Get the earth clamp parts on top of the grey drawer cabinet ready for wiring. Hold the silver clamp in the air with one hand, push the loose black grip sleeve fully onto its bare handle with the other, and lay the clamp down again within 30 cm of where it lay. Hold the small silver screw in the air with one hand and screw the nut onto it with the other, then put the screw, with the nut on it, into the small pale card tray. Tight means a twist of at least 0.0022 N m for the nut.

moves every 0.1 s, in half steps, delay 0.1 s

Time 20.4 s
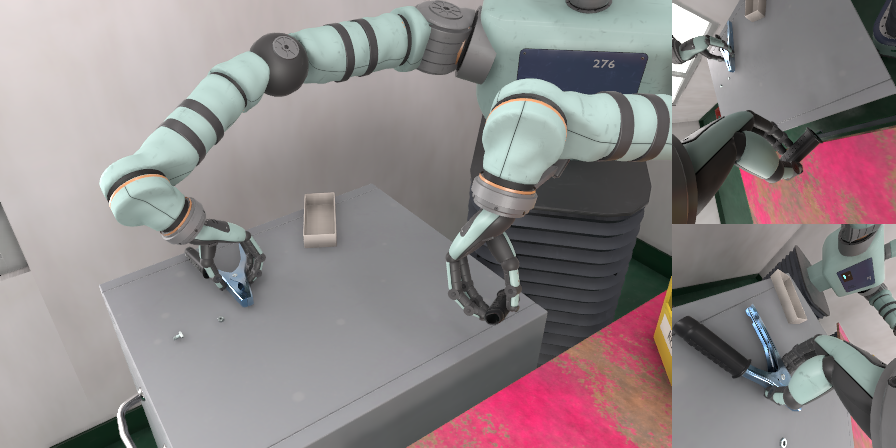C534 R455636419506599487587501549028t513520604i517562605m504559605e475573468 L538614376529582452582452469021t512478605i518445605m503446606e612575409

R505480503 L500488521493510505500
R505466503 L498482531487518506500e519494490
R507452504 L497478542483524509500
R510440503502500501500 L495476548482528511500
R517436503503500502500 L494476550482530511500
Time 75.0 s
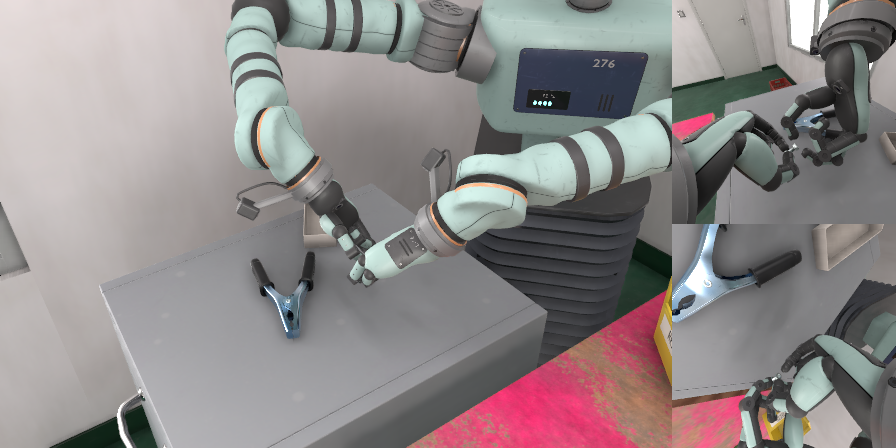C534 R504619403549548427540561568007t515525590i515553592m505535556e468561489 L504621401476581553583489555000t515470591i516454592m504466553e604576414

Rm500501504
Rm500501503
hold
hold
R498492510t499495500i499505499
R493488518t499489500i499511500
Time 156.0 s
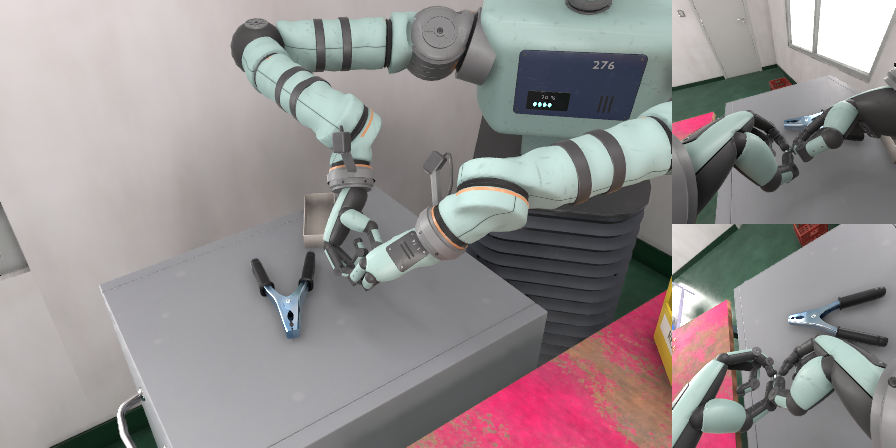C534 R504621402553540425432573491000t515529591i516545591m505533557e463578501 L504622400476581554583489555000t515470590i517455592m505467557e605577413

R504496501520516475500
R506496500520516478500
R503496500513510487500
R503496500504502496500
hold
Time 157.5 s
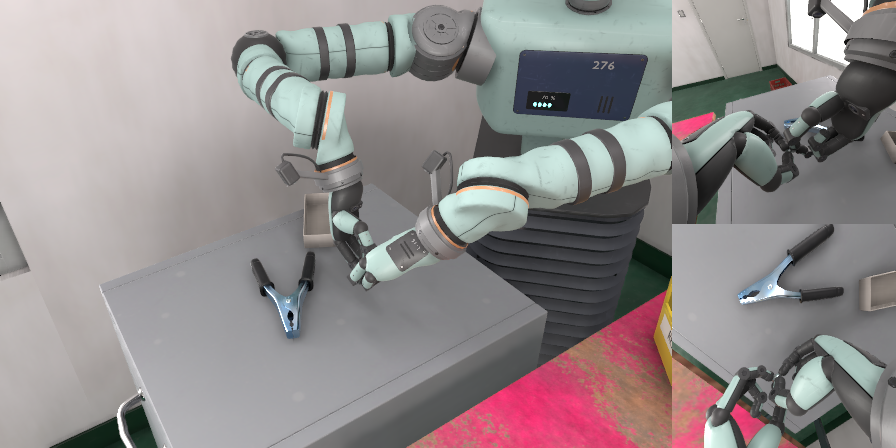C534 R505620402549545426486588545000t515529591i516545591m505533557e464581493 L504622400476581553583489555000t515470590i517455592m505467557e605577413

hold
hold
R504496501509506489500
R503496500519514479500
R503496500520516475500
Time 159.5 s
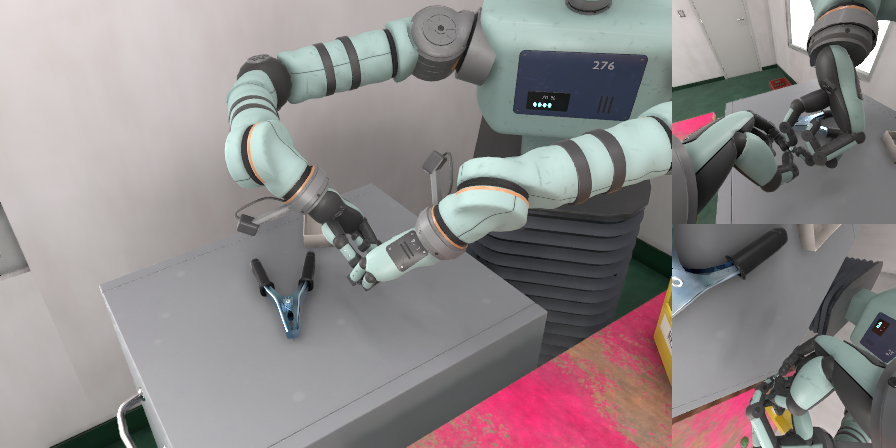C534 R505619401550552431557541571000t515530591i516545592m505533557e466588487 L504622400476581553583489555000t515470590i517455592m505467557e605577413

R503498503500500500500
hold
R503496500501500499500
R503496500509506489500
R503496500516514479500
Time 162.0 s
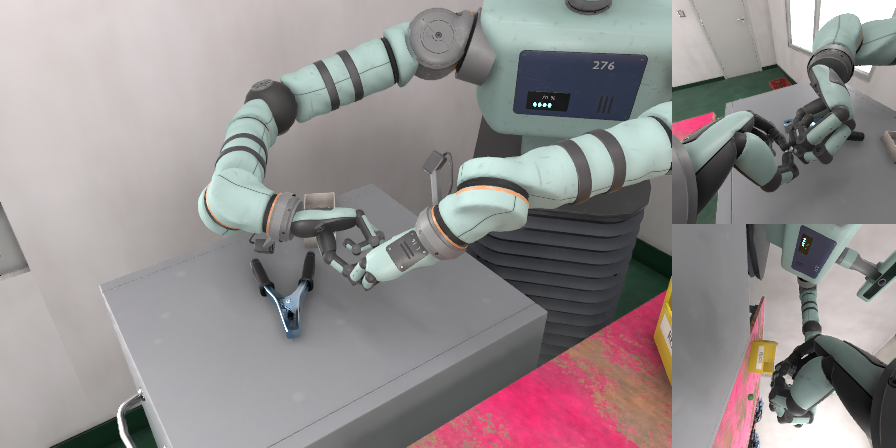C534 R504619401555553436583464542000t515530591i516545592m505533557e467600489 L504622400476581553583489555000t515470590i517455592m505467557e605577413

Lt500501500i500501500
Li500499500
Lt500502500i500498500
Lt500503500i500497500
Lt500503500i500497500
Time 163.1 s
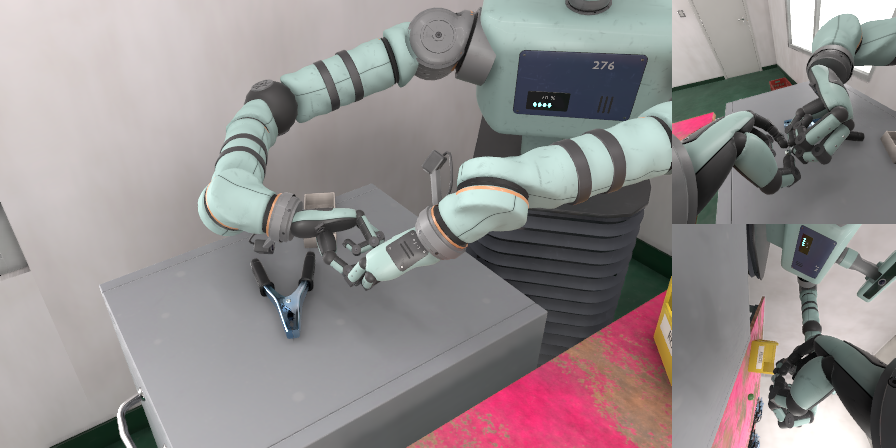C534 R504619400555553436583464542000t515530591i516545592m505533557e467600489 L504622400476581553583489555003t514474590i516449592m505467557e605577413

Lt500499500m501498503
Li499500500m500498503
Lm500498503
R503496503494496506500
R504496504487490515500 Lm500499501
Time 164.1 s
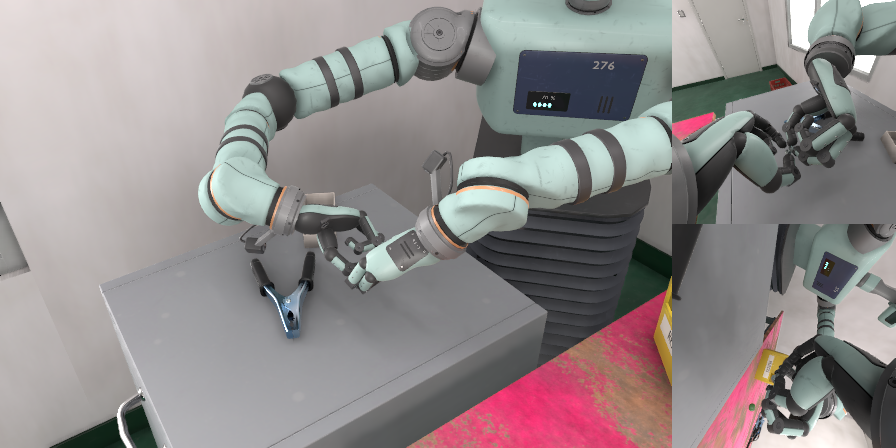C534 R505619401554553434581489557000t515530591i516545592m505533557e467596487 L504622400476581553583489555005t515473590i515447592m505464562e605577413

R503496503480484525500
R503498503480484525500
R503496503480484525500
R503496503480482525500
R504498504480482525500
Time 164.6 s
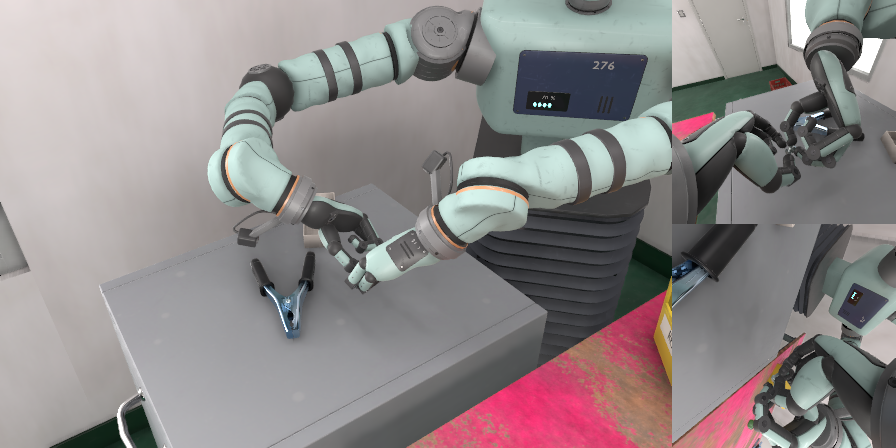C534 R505619401551553432570520568000t515530591i516545592m505533557e467592486 L504622400476581553583489555005t515473590i515447592m505464562e605577413

R504496504480484525500
R503496503480484525500
R504498501480484525500
R503498503480484525500
R503498503480484525500
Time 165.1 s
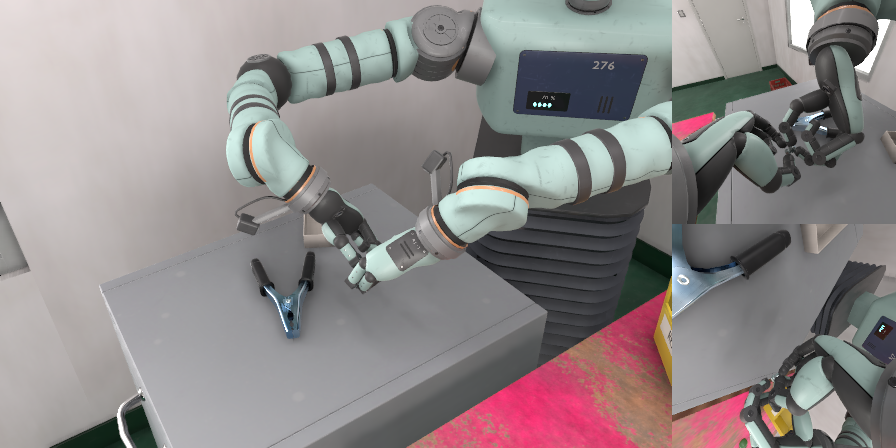C534 R505619401550551430550549571000t515530591i516545592m505533557e466588487 L504622400476581553583489555005t515473590i515447592m505464562e605577413

R503496503480484525500
R503496503480484525500
R503498503480484525500
R503498503480484525500
R503498503480484525500
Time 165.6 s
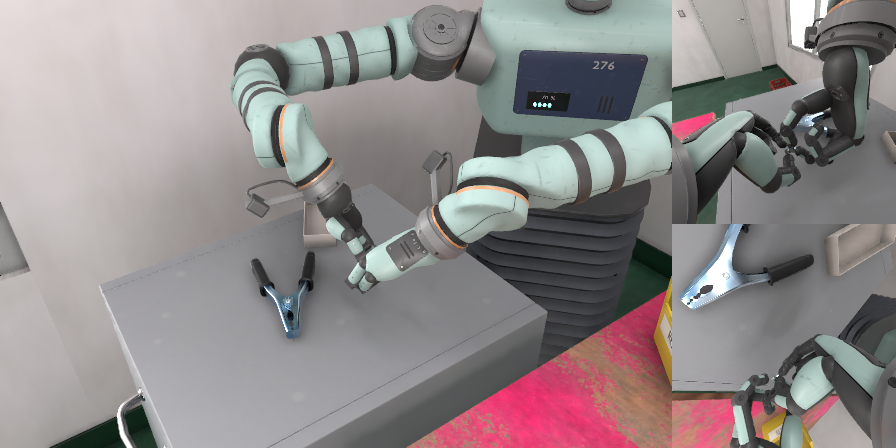C534 R505620401549549428525571565000t515530591i516545592m505533557e465584489 L504622400476581553583489555005t515473590i515447592m505464562e605577413

R503498503480484525500
R501498501480484525500
R501496501480484525500
R500496503480484525500
R503498503480484525500
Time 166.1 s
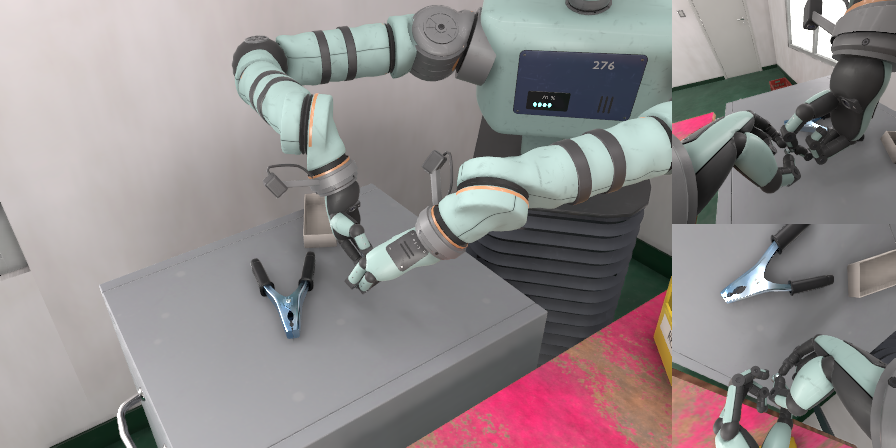C534 R505620401549546426496586552000t515530591i516545592m505533557e465582492 L504622400476581553583489555005t515473590i515447592m505464562e605577413

R503498503480484525500
R501498501480484525500
R501498501480484525500
R501498501486488520500
R501496501493494510500
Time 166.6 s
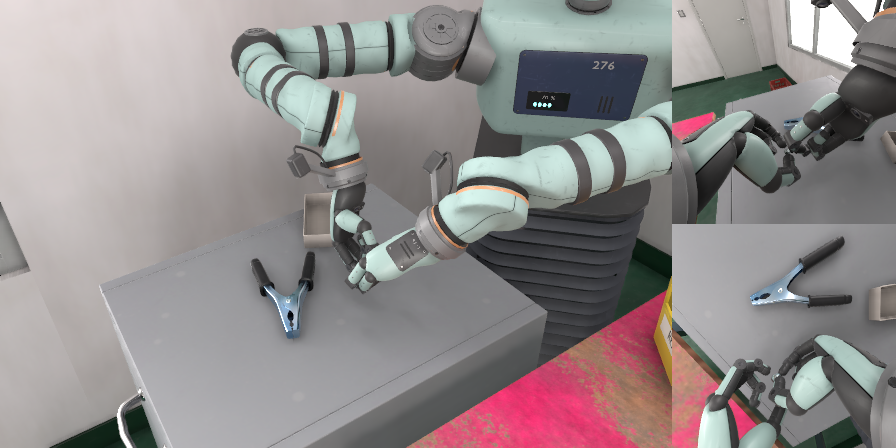C534 R505620401550544425468590531000t515530591i516545592m505533557e464580495 L504622400476581553583489555005t515473590i515447592m505464562e605577413

hold
hold
hold
L504494501
L506492500
hold
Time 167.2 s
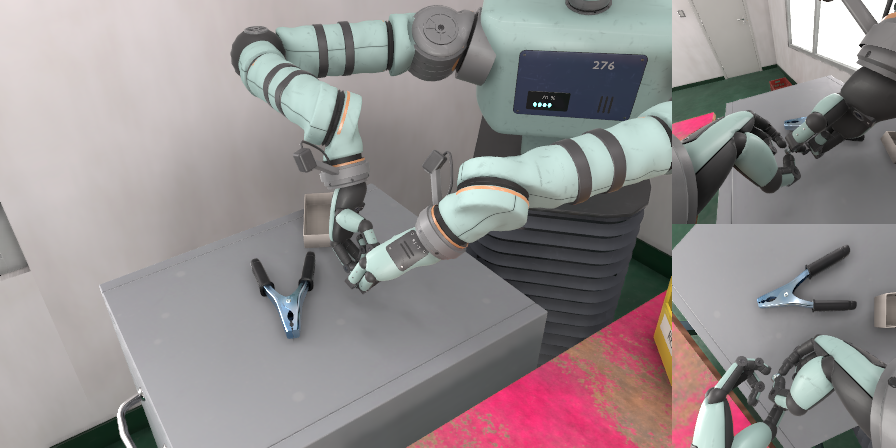C534 R505620401550544425464589528000t515530591i516545592m505533557e464579495 L504621400476581553583489555005t515473590i515447592m505464562e605577413

L504496501
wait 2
Lt500498500i500503500
Lt500496500i501505500
L503496503i501505500
Lt500497500i501505500
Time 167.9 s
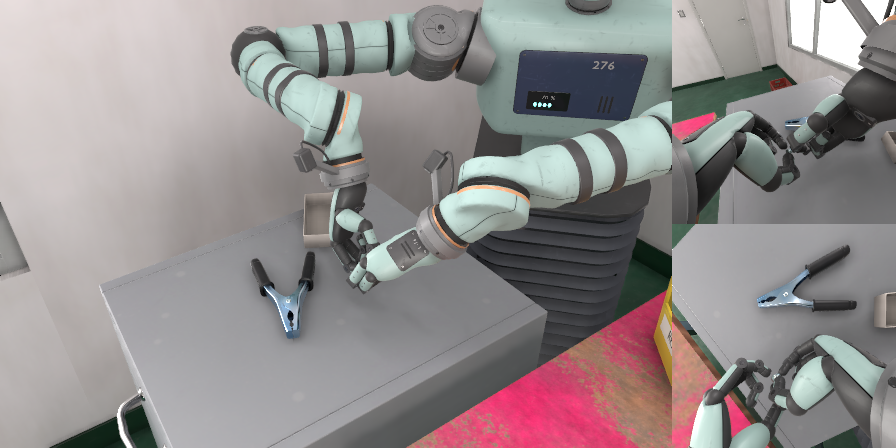C534 R505620401550544425464589528000t515530591i516545592m505533557e464579495 L504621400476581553583489555001t515471590i515451592m505464562e605577413

L504496504t500502500i500505500
Lt500501499i500501499
Lt500498499i500502498m500500499
Lt501497498i501503497m500500498
Li501503498m500500497
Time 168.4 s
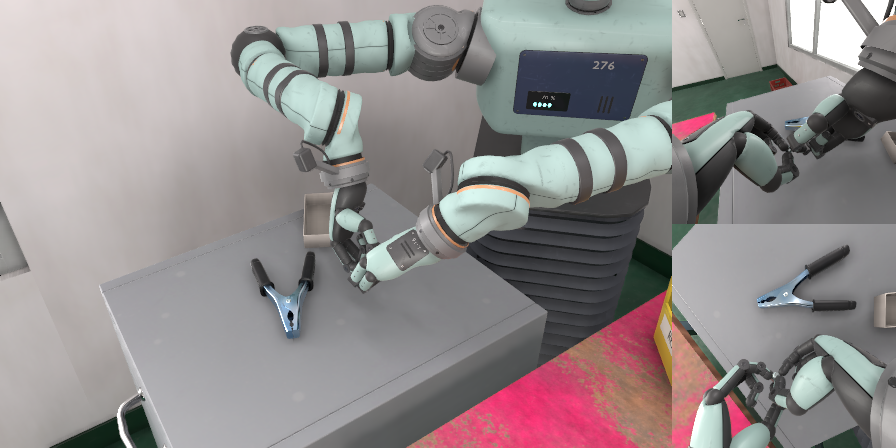C534 R505620402550544425464589528000t515530591i516545591m505533557e464579495 L504621400476581553583489555000t515470590i516453591m505464562e605577413

Lt500498499i500503499
Lm500500497
hold
Lm500500498
Lm499503499
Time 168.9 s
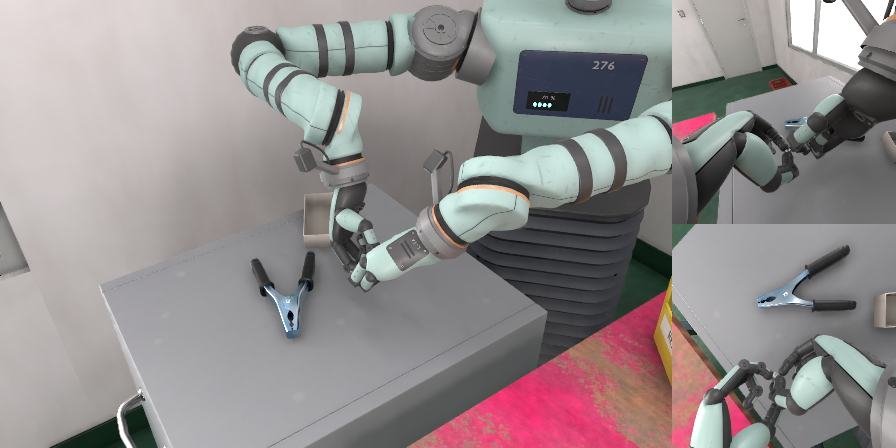C534 R505620402550544425464589528000t515530591i516545591m505533557e464579495 L504621400476581553583489555000t515470590i516454592m505464558e605577413

hold
hold
Lm500502500
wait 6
Rt500503499i500497499m500499500
Rt500499500i500499500m500500501
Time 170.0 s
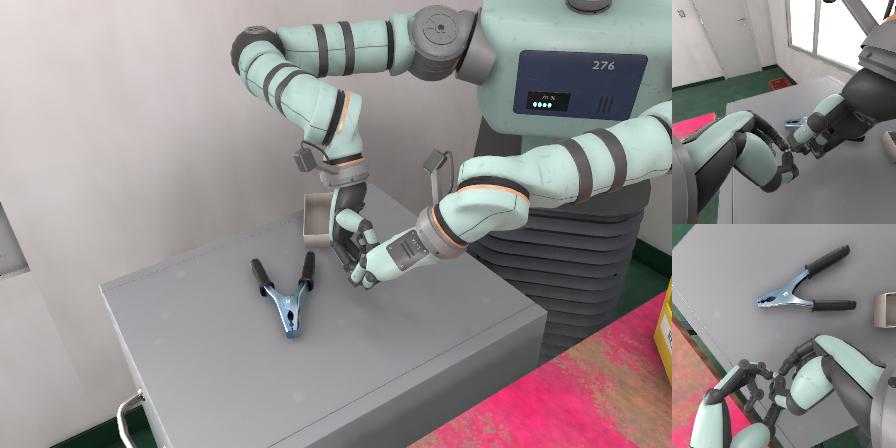C534 R505620402550544425464589528000t515530591i516545591m505533557e464579495 L504621400476581553583489555000t515470590i516454592m505468557e605577413

Ri500501500m500501500
Rt500498500i500502500m500501500
Rt500497500i500503500
Rt500496500i500504500
Rt500496500i499506500m500501502
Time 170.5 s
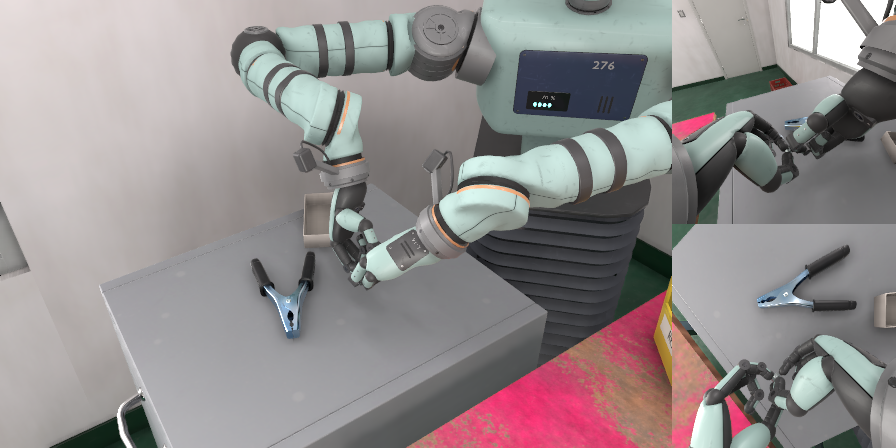C534 R505620401550544425464589528000t515528591i516547592m505534557e464579495 L504621400476581553583489555000t514470590i516454592m505468557e605577413

Rt500499500m500502504
hold
Rm500502503
Rm500501502
hold
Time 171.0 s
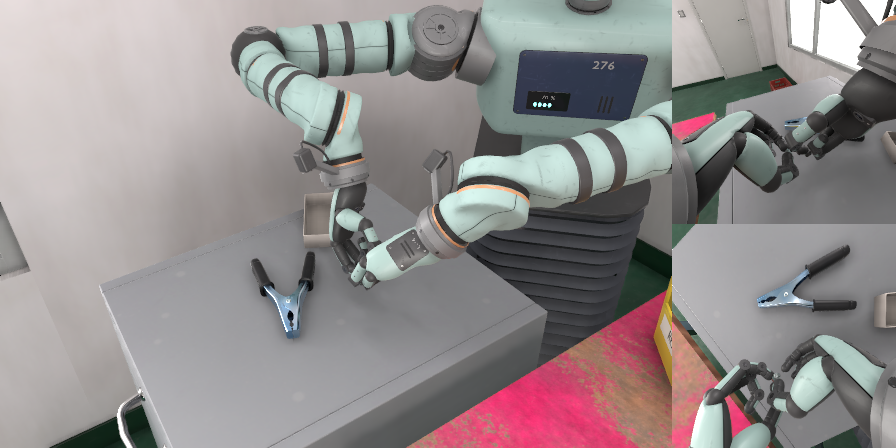C534 R505620401550544425464589528006t515526591i515553592m505536561e464579495 L504621400476581553583489555000t514470590i516454592m505468557e605577413

hold
R501496501501494501500
R500496500503488503500
R499496499504480504500
R499494499504472504500
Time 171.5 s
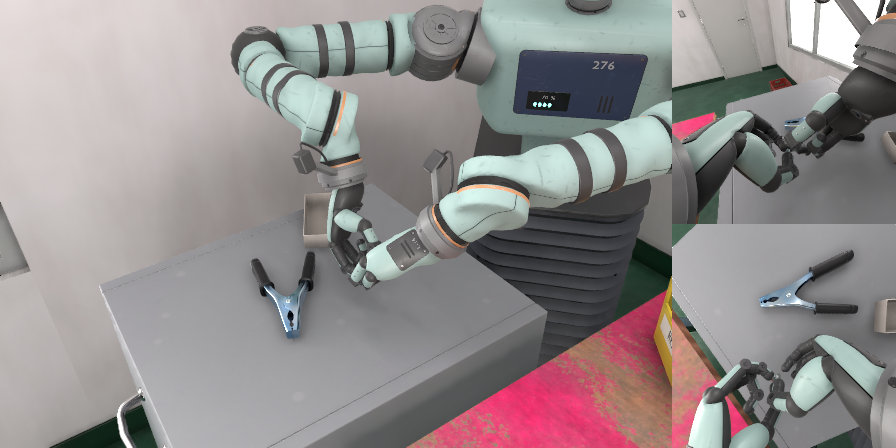C534 R504620401554545429461588527006t515526591i515553592m505536562e464579495 L504621400476581553583489555000t514470590i516454592m505468557e605577413

R500496500504476504500
R500496500503484503500
R501496501501492501500
R501496501
hold
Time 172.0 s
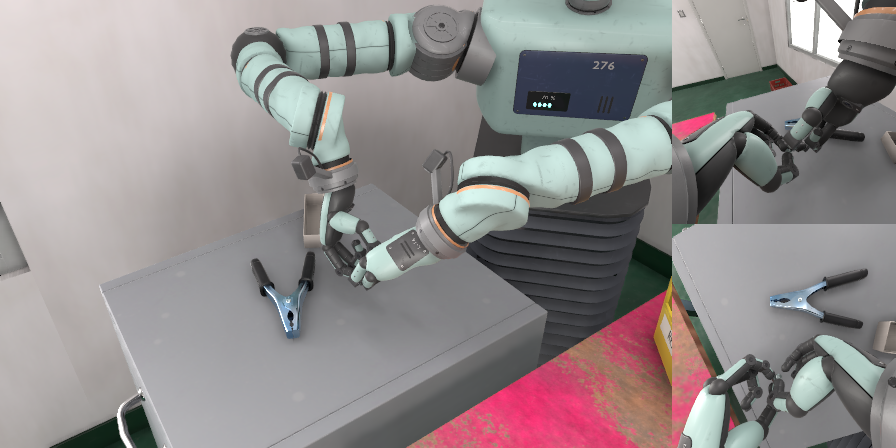C534 R504620401563549440455586522006t515526591i515553592m505536562e464579493 L504621400476581553583489555000t514470590i516454592m505468557e605577413

hold
hold
R503496500
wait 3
Rt500505500i500495500
hold
Ri500495500
Rt500498500i501495500
Ri501495500
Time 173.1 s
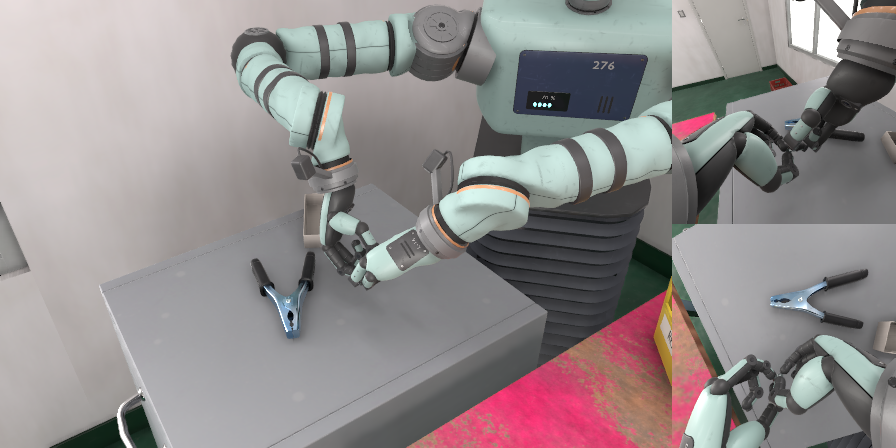C534 R504620401563549440455586523000t515530591i515549592m505536562e464579493 L504621400476581553583489555000t514470590i516454592m505468557e605577413

Ri501495500
Rt500502499i500499499
Rt500505498i500498498m500500498
Rm500500497
Rt501505499i501496498
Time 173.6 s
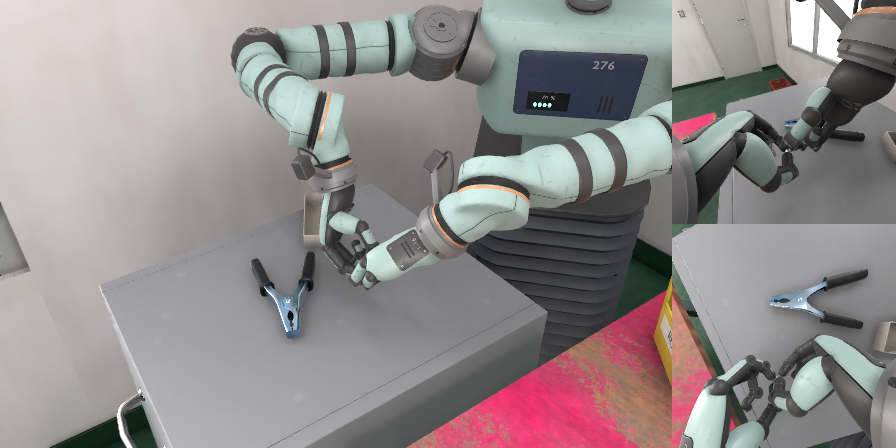C534 R504620401563549440455586523000t514528590i516545592m505536562e464579493 L504621400476581553583489555000t514470590i516454592m505468557e605577413

Rt501506498i501495497m500500497
hold
Rm500500497
Rm499498499
hold
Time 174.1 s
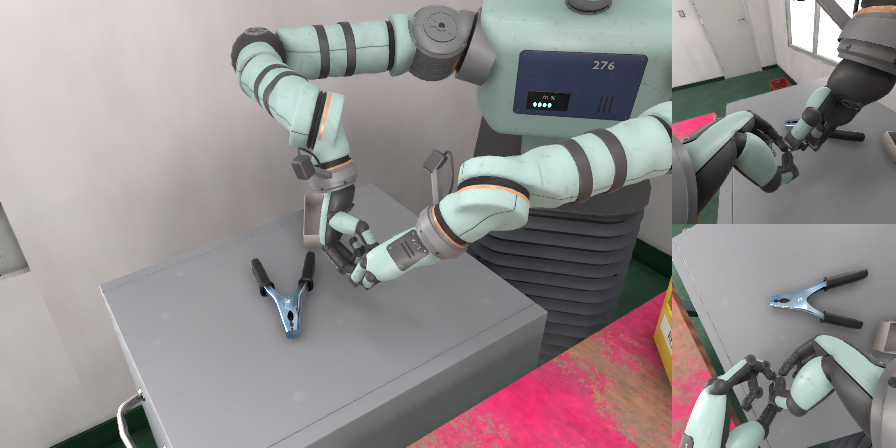C534 R504620401563549440455586523000t514529591i516545592m505536557e464579493 L504621400476581553583489555000t514470590i516454592m505468557e605577413

Rm500498499
Rm500498500
hold
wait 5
R504496501510508493500
R504496501520516483500
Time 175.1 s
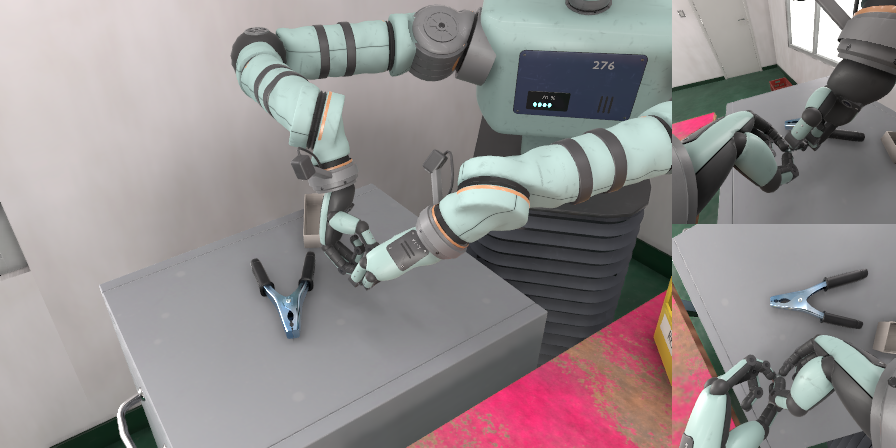C534 R504620401563549440456586524000t514529591i516545592m505533557e464579493 L504621400476581553583489555000t514470590i516454592m505468557e605577413

R504496501524520479500
R504496501524520479500
R504496501523518478500
R504496501522518479500
R504496501513512487500
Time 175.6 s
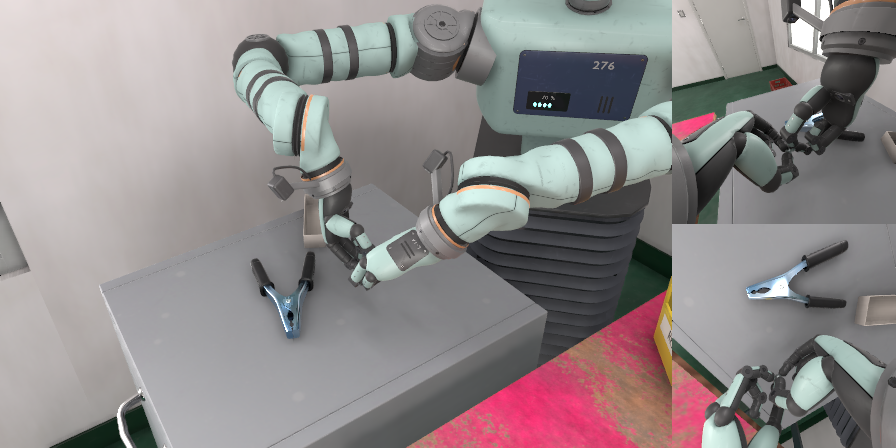C534 R504620401562550440480585549000t514529591i516545592m505533557e465580488 L504621400476581553583489555000t514470590i516454592m505468557e605577413

hold
hold
R503496500510508493500
R503496500520516483500
R503496500523518478500
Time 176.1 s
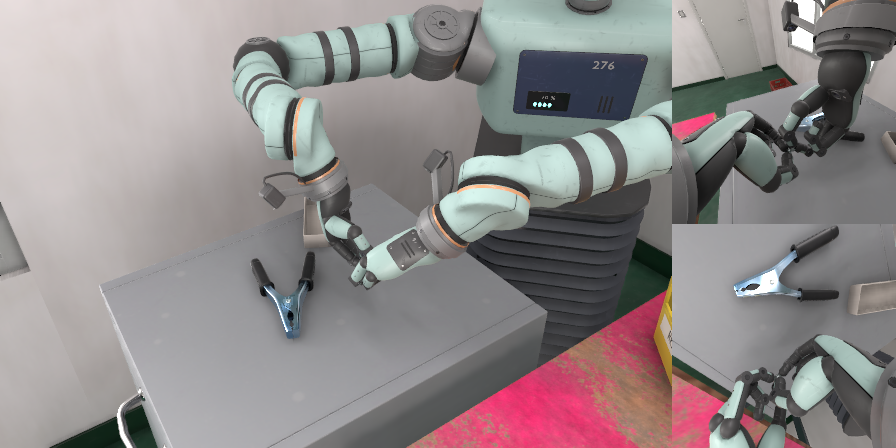C534 R504619401561551439491581558000t514529591i516545592m505533557e466581487 L505621400476581553583489555000t514470590i516454592m505468557e605577413

R503496500523518478500
R504496501524520479500
R504496501523518481500
R504496501513510487500 Lm500501501
hold
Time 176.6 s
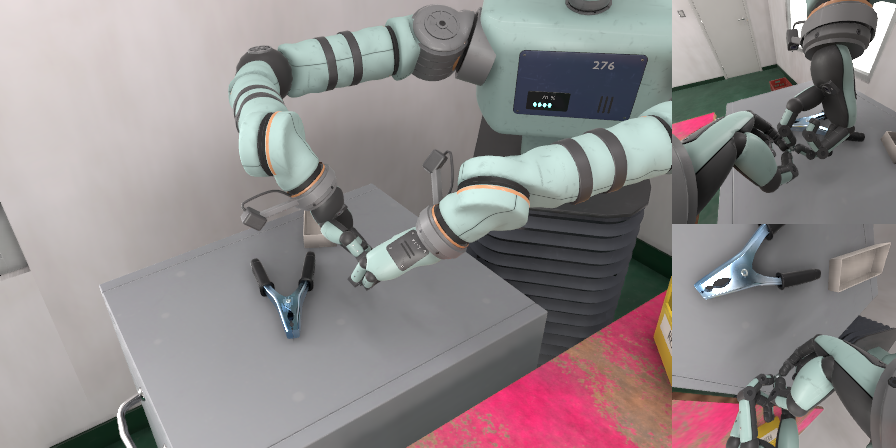C534 R504619401561551440517566573000t514529591i516545591m505533557e467583483 L504621400476581553583489555000t514470589i515453592m505468557e605577413

Lm500501501
Lm500501501
Li500502499
Lt500499500i500501500
Lt500501500i500499500m500499499
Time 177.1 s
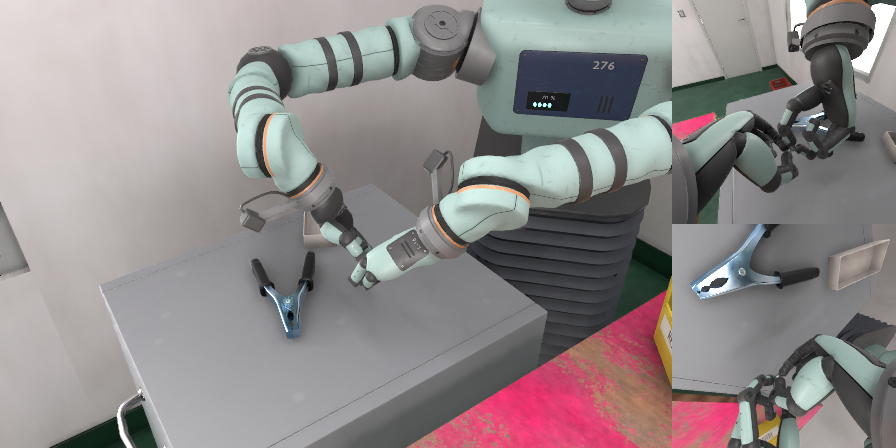C534 R505619401561551440517566573000t514529591i516545591m505533557e467584483 L504621400476581553583489555000t514470589i515453592m505469559e605577413

Lt500502500i500499500
Lt500503500i500498499
Lt500503500i500498499
Lt500504500i499494499m500499501
Lt500502501m500497503
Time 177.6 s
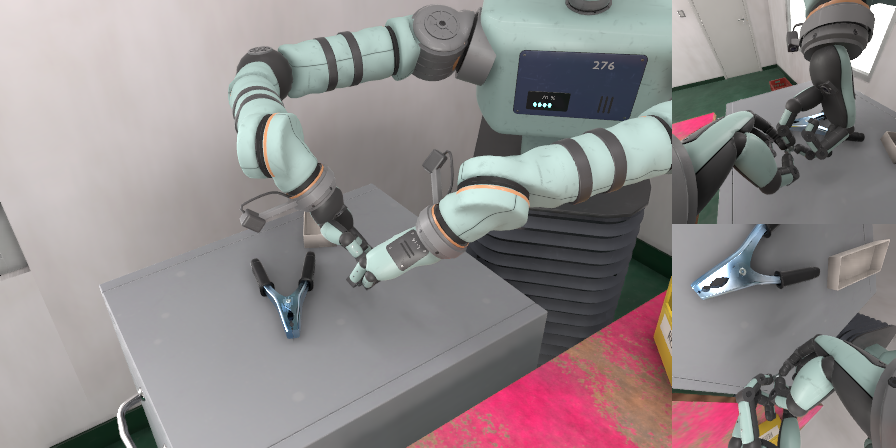C534 R505619401561551440517566573000t514529591i516545591m505533557e467584483 L504621400476581553583489555001t514473589i515451592m505468558e605577413

hold
Lt501501501i500499500m501497503
hold
Lm500498502
hold
hold
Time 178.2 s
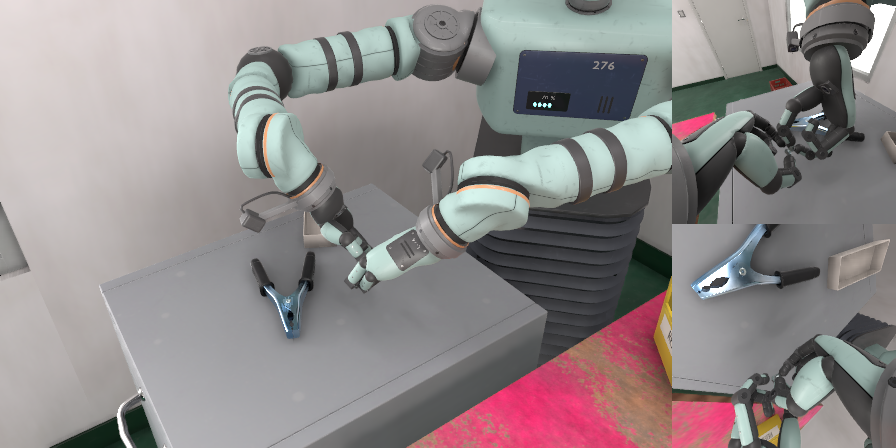C534 R505619401561551440517566573000t514529591i516545591m505533557e467584483 L504621400476581553583489555008t515475590i515446591m505464562e605577413

R494490508 L507490496
R488486520503502503500 L513480487
R484486538510502507500 L523470481
R482488551517500514500 L533462477
R483490561522500520500 L544454471
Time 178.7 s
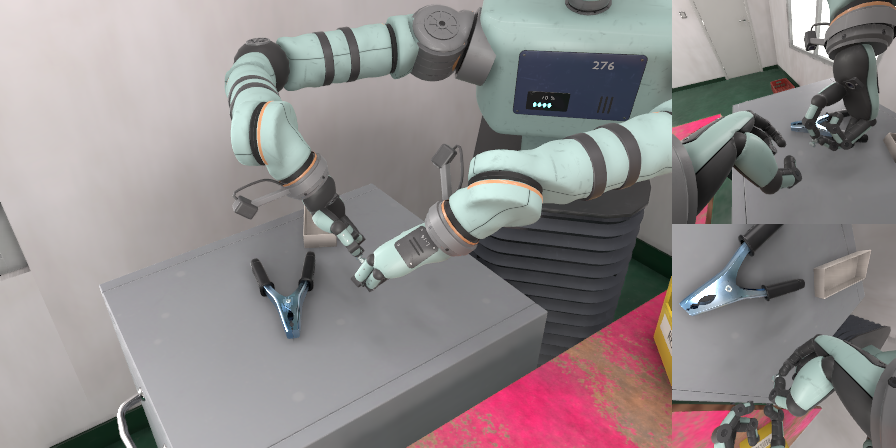C534 R501618407558557442516563576000t514529591i516545591m505533557e466581486 L507617396476581553583489555008t515475590i515446591m505464562e606575412

R486492563525502523500 L550452471
R486496563527502522500 L540460478
R485496565527502522500 L526474486
R485496565528502523500 L514486495
R485496565528502523500
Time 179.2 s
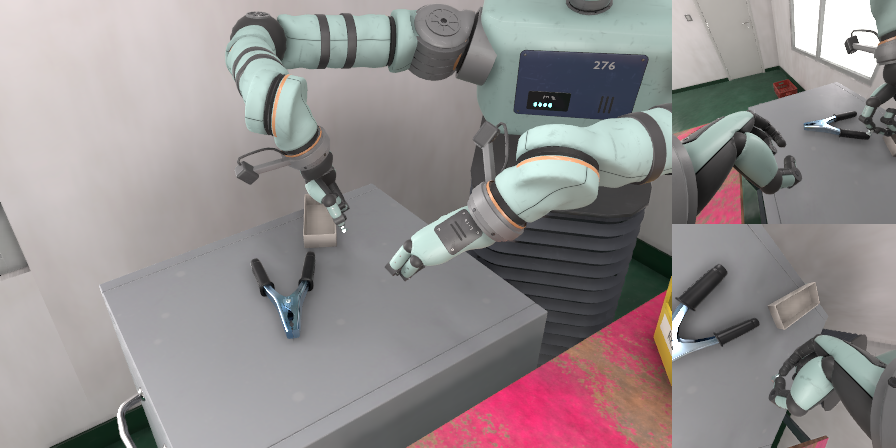C534 R496618425543579457506545589000t514529591i516545591m505533557e465573493 L516608389476581553583489555008t515475590i515446591m505464562e615570407

R485496565528502523500
R488496565528502523500 L503496503
R488498565528502523500
R486498563528502523500
R486500563528502523500
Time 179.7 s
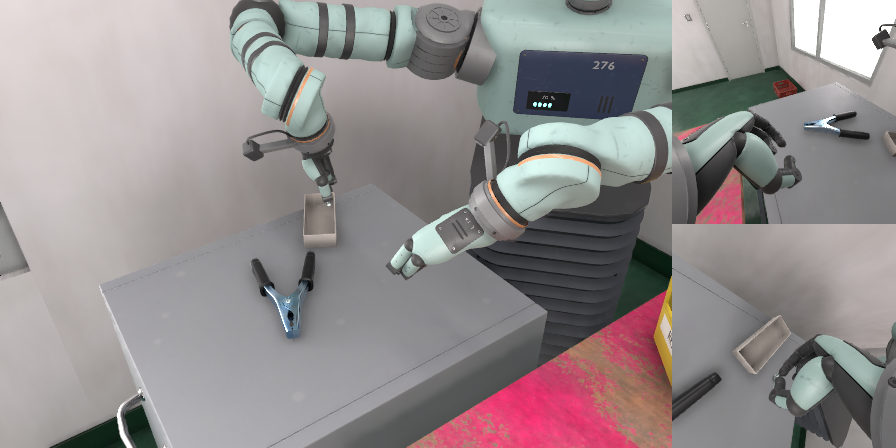C534 R490618443524595478501522598000t514529591i516545591m505533557e465567499 L517608389476581553583489555008t515475590i515446591m505464562e615570407

R488504562528500523500
R489522555525500520500
R492540544518502516500
R497542525511502509500
R501532510
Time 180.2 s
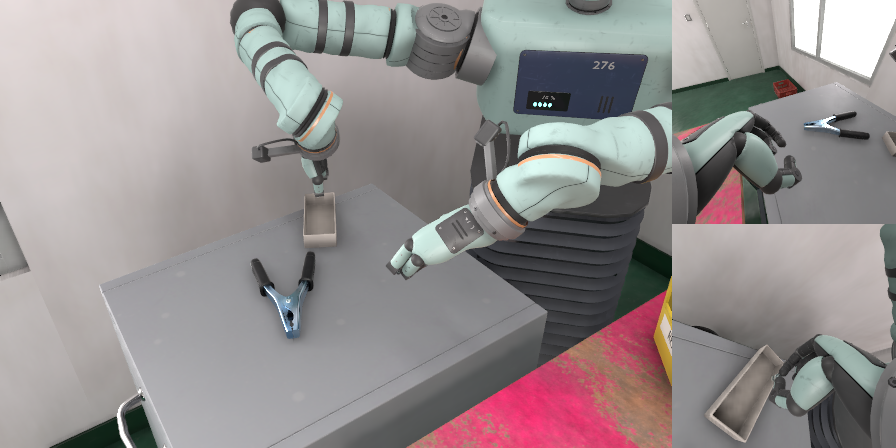C534 R486625457506600499500501600000t514529591i516545591m505533557e465566502 L516608389476581553583489555008t515475590i515446591m505464562e615570407

R503516503
hold
hold
hold
R501512501
R501528501
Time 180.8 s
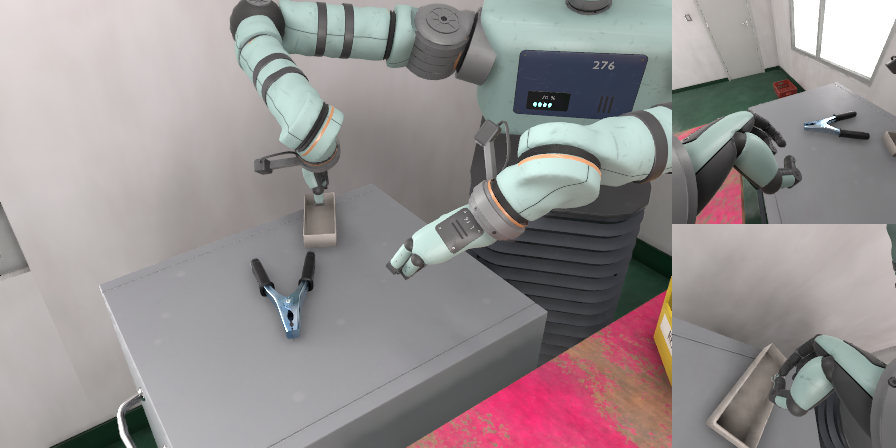C534 R486629458506600500500500600000t514529591i516545591m505533557e464568501 L516608389476581553583489555008t515475590i515446591m505464562e615570407

R501532501
R501530501
R504522501
R504510501
hold
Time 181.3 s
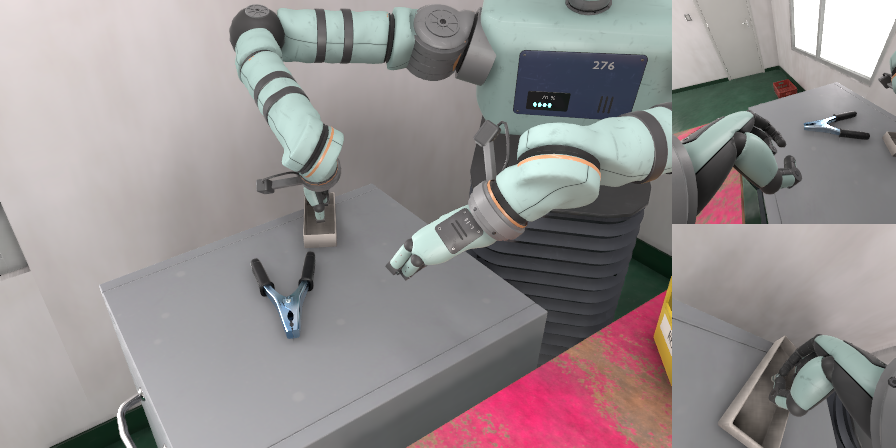C534 R486637458506600500500500600000t514529591i516545591m505533557e464572500 L516608389476581553583489555008t515475590i515446591m505464562e615570407

hold
R501496501
hold
hold
R501498501
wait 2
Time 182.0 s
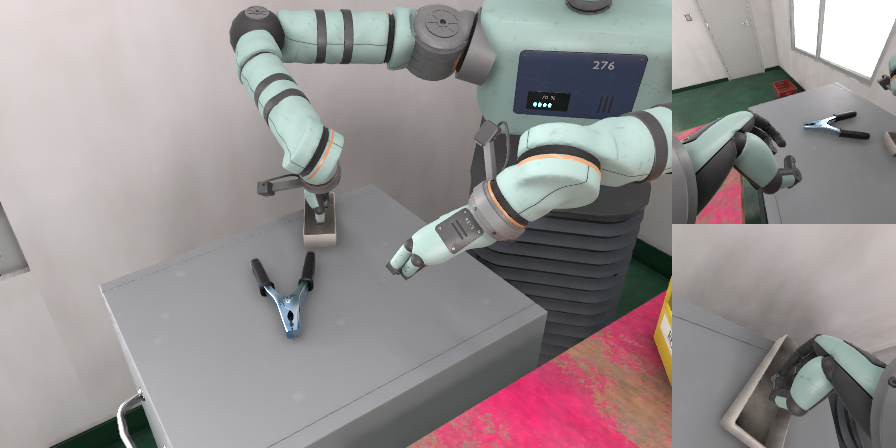C534 R486638458506600500500500600000t514529591i516545591m505533557e464572499 L516608389476581553583489555008t515475590i515446591m505464562e615570407

R503500503
hold
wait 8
Rt500503499i500497499
Rt500499500i500499500
Ri500501500
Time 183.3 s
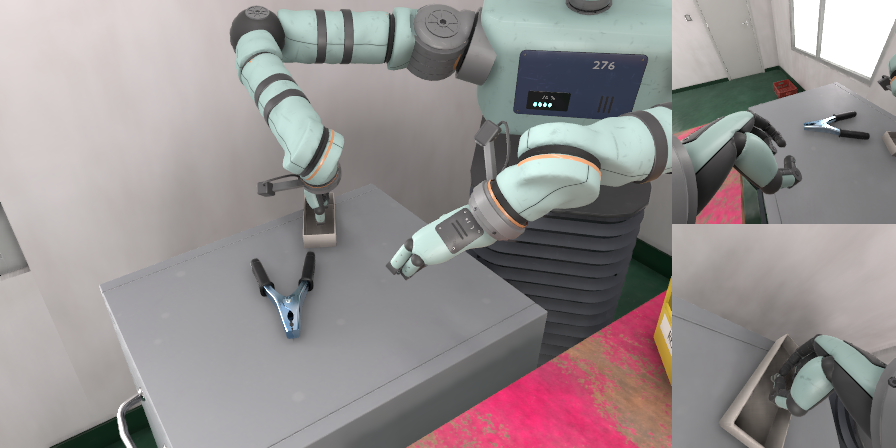C534 R486638458506600500500500600000t514529591i516545591m505533557e464572500 L516608389476581553583489555008t515475590i515446591m505464562e615570407

Rt500498500i500502500
R503498500t500497500i500503500
Rt500497500i499504500
Rt500496500i499507500m500501502
Rt500499500m501502504
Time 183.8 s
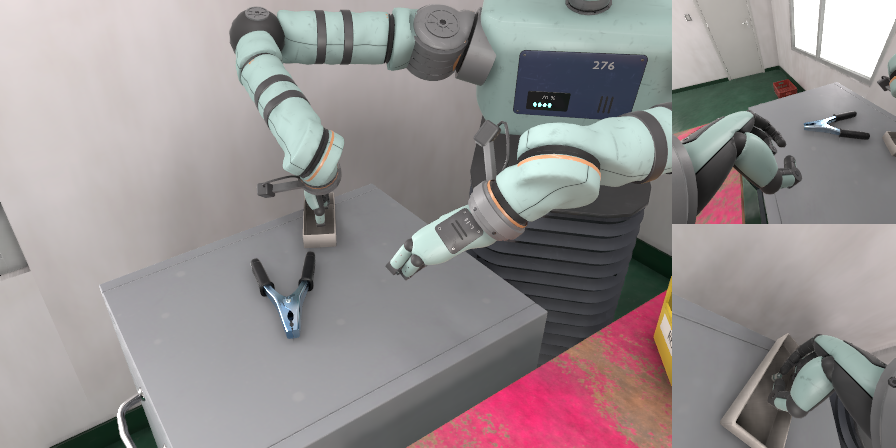C534 R486638458506600500500500600001t514526590i516548591m505533557e464573499 L516608389476581553583489555008t515475590i515446591m505464562e615570407

hold
Rm500502503
Rm500502502
hold
hold
R501486501
